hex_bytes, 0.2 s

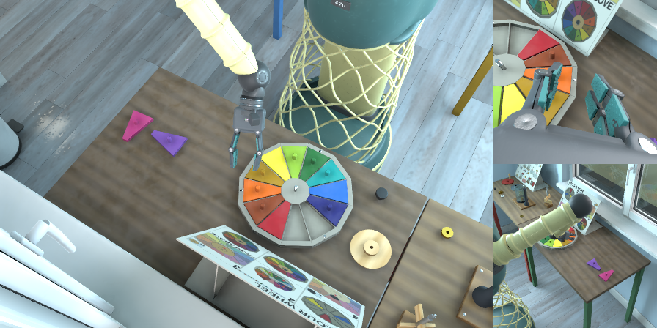R -44 1078 593, -13 63 -76, -99 0 16, 50. Camera 1977, -3 88 48, 100 4 0

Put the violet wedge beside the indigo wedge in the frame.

77CA5077386280A7B485C
